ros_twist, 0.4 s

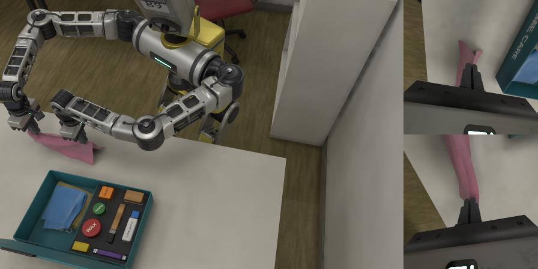R 500 -297 114, 0 0 -100, 90 44 0, 2. L 419 -131 114, -1 0 -100, 90 44 -1, 2. Base. Camera 688 625 1132, -44 -36 -82, -62 78 0

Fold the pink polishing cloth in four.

right_twist: {linear: {x: 0.019, y: 0.049, z: 0.050}, angular: {x: 0.00, y: 0.00, z: 0.00}}
right_gripper: {position: 0.000}
left_twist: {linear: {x: 0.018, y: 0.049, z: 0.050}, angular: {x: 0.00, y: 0.00, z: 0.00}}
left_gripper: {position: 0.002}
cmd_vel: {linear: {x: 0.000, y: 0.000}, angular: {z: 0.000}}
